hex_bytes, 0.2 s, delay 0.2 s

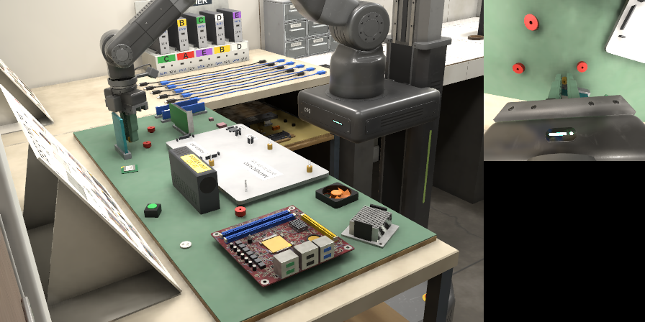R -305 440 1181, 0 100 0, 76 0 -65, 10. Base. Camera 483, -2 41 91, 100 6 0

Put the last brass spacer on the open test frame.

7B59C67318037FD66CFFF800800800
